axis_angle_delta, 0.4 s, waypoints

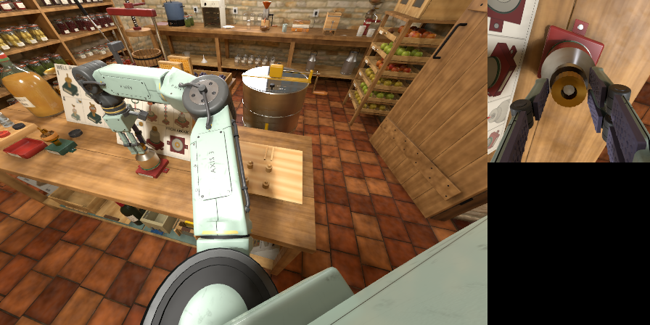R 812 164 139, 0 0 -100, -95 31 0, 43. Base. Head -22 48. Camera 229 -30 558, 62 -25 -74, -38 -93 0

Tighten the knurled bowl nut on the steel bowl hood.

rotation: 0.00 0.00 1.00 27.7
base: 0.0 0.0 0.0
head: 0.1 0.0
